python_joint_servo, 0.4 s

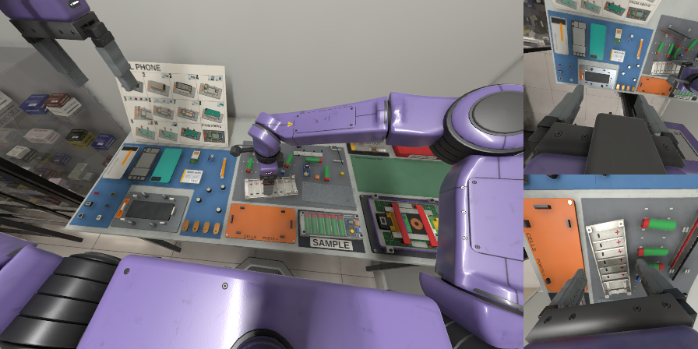R joints 116 10 65 101 90 80 -45, 417 31 882, 0 -1 -100, 98 21 0, 90. L joints 170 55 41 94 6 -143 84, 406 348 1198, 0 0 -100, 0 -100 0, 94. Torso joints 681. Base. Head 7 58. Camera 119 9 1383, 53 7 -85, 12 -99 0
right.servo_j([2.016, 0.181, 1.130, 1.760, 1.572, 1.392, -0.781])
right.gripper.move(0.090)
left.servo_j([2.963, 0.957, 0.717, 1.649, 0.100, -2.497, 1.472])
left.gripper.move(0.094)
torso.move(0.681)
base.move(0.000, 0.000, 0.000)
head.move(0.124, 1.011)

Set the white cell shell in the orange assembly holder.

right.servo_j([1.994, 0.181, 1.119, 1.761, 1.557, 1.364, -0.756])
left.servo_j([2.961, 0.955, 0.719, 1.649, 0.099, -2.494, 1.472])
